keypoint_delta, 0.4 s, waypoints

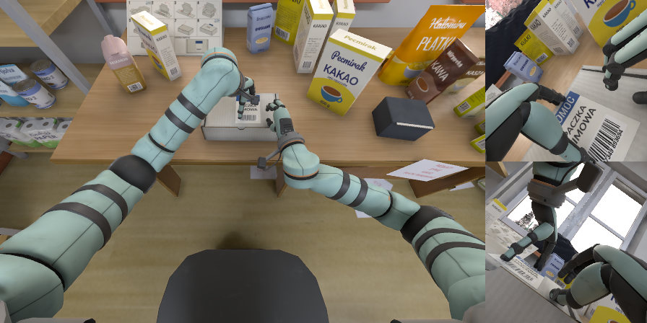R 78 401 367, -24 62 75, 1 -77 64, 19, tips 13 24 105, 18 55 105, 4 56 105. L 12 412 423, 6 100 2, -37 4 -93, 81, tips 11 12 103, 17 -91 104, 3 -95 104. Base. Head 0 48. Camera 1250, 0 88 47, 100 0 0

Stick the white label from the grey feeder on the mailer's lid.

R498501500502503497502496503t498497500i500500500m500500500 L499504492501502502503500501t503502499i501499499m501509502 B500500500
